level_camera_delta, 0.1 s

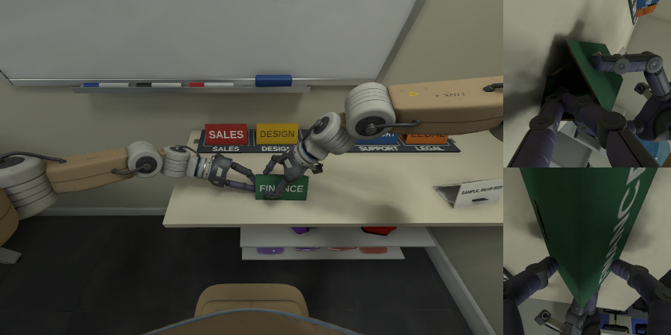R 46 446 314, -51 86 10, -1 10 -99, 52, tips 0 -37 146, 0 32 146. L 24 442 315, 93 36 0, 34 -88 33, 0, tips 0 -20 141, 0 -28 158. Base. Head 0 50. Camera 1243, 0 77 64, 100 0 0

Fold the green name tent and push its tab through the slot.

R500505496500500500481t500507500i500492499 L500506499500500503501t500483482i500510499 B500500500 E500500
